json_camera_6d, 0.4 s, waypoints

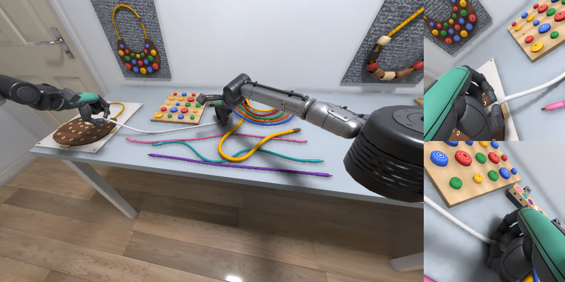R 39 -75 629, 5 72 70, -27 -66 70, 0, tips 17 38 105, 19 56 107, 6 45 63, -10 43 56, -22 41 51. L -379 -74 540, 7 61 79, -14 79 -59, 0, tips 18 -36 109, 19 -55 108, 7 -45 63, -10 -43 56, -22 -42 51. Base. Head 10 27. Camera 379, -5 -72 -69
{"right": {"position": [0.039, -0.075, 0.629], "rotation": [-0.962, 0.223, -0.159, -0.269, -0.661, 0.700], "gripper": 0.000, "thumb": [0.017, 0.038, 0.105], "index": [0.019, 0.056, 0.107], "middle": [0.006, 0.045, 0.063], "ring": [-0.010, 0.043, 0.056], "little": [-0.022, 0.041, 0.051]}, "left": {"position": [-0.379, -0.074, 0.540], "rotation": [0.988, 0.066, -0.141, -0.137, 0.793, -0.593], "gripper": 0.000, "thumb": [0.018, -0.036, 0.109], "index": [0.019, -0.055, 0.108], "middle": [0.007, -0.045, 0.063], "ring": [-0.010, -0.043, 0.056], "little": [-0.022, -0.042, 0.051]}, "base": [0.000, 0.000, 0.000], "head": [0.178, 0.474]}

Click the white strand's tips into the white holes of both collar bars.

{"right": {"position": [0.046, -0.102, 0.590], "rotation": [-0.959, 0.227, -0.172, -0.281, -0.663, 0.694], "gripper": 0.000, "thumb": [0.021, 0.061, 0.089], "index": [0.024, 0.033, 0.090], "middle": [0.006, 0.044, 0.063], "ring": [-0.011, 0.043, 0.056], "little": [-0.021, 0.041, 0.051]}, "left": {"position": [-0.346, -0.089, 0.520], "rotation": [0.984, 0.075, -0.161, -0.156, 0.797, -0.584], "gripper": 0.000, "thumb": [0.021, -0.064, 0.086], "index": [0.024, -0.032, 0.089], "middle": [0.007, -0.045, 0.063], "ring": [-0.011, -0.042, 0.057], "little": [-0.022, -0.042, 0.051]}, "base": [0.000, 0.000, 0.000], "head": [0.179, 0.475]}
